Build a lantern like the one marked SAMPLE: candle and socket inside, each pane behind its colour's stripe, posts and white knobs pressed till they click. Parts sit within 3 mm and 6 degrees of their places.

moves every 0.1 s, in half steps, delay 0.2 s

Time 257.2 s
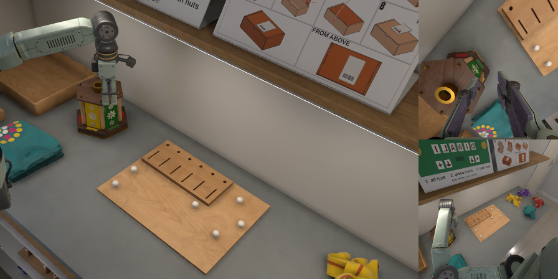C541 R440708537500600501517501402036e359665503

R555540408498494501500
R553546411499494498500
R550556414499494498500
R543570425
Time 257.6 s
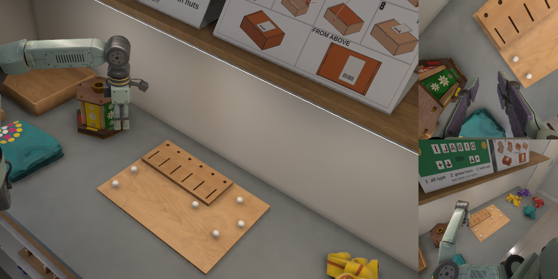C541 R452716518499600500522501402036e364665505

R534582441497496499500
R521578465
R511560483499498498500
R504536494
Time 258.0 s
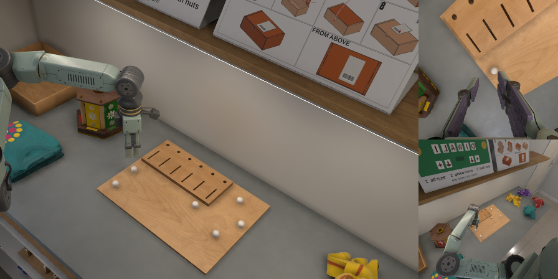C541 R461731502500600500525500403036e371669508

R499516498
R500504500500500500500
hold
hold
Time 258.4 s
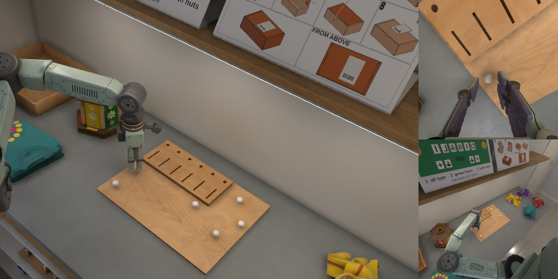C541 R463740499500600500526500403036e373672509

R498512501
R497526499
R499534498
R500532500
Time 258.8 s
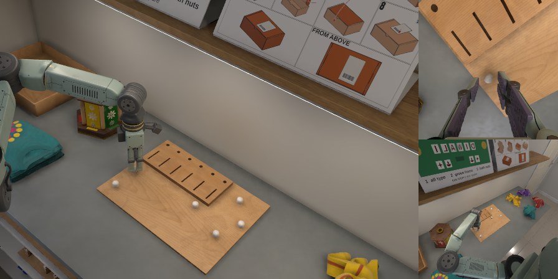C541 R463741500500600500526500404036e373673509

R500518500
R500506500
hold
R500500500500500500472
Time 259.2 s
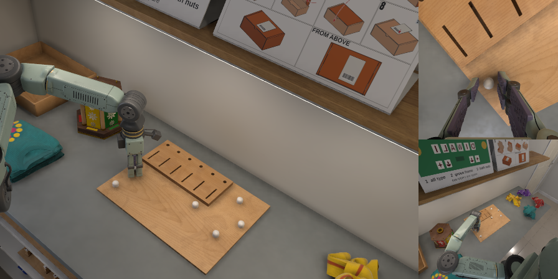C541 R462747500500600500526500404036e373676510

hold
hold
hold
hold
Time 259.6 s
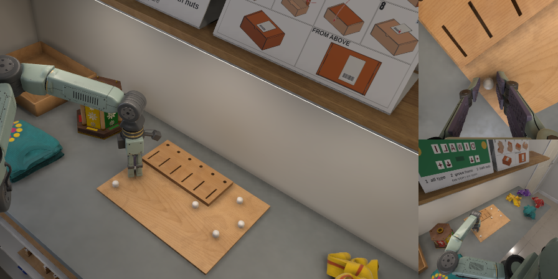C541 R462747499500600500526500404028e373676510

hold
hold
hold
R500496500
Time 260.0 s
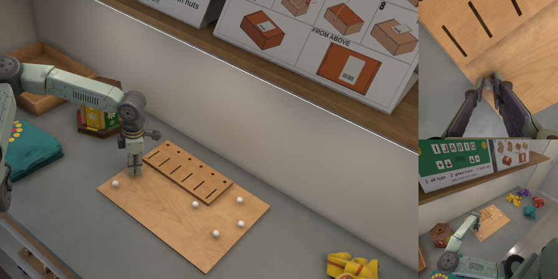C541 R462747499500600500526500404018e373676510

R500482500
R499464503
R497438510
R491418518
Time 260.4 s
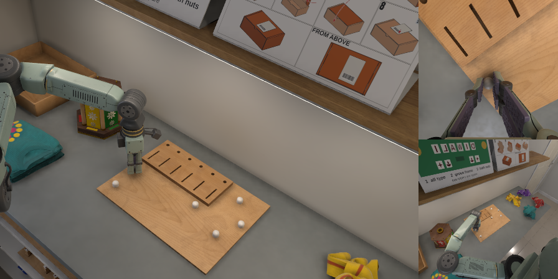C541 R462744499500600500526500403017e373675510

R481410536
R472416552
R465430570
R459440581
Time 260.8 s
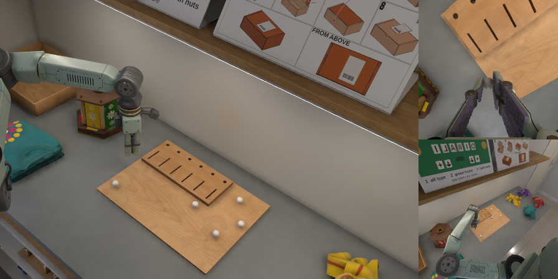C541 R460727505500600500526500404017e370668507

R455452588
R456462590
R454468591
R452468593
